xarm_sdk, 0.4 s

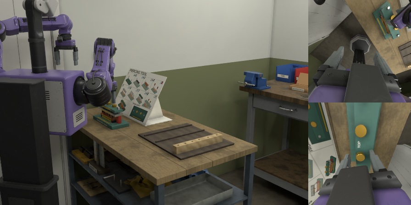R 598 -86 113, 0 0 -100, -85 53 0, 59. L 461 89 361, 0 0 -100, 0 -100 0, 94. Base. Camera -1212 -800 621, 94 23 -26, 23 -97 -1
right.set_servo_cartesian([598.5, -86.3, 113.1, 179.9, 0.1, -121.8])
right.set_gripper_position(537)
left.set_servo_cartesian([460.8, 89.4, 361.0, -180.0, 0.0, 0.0])
left.set_gripper_position(850)
base.move(0.0, 0.0, 0.0)

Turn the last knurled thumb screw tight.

right.set_servo_cartesian([596.6, -84.2, 142.7, 179.9, 0.1, -121.8])
right.set_gripper_position(540)
left.set_servo_cartesian([460.7, 89.7, 361.1, -180.0, 0.0, 0.1])
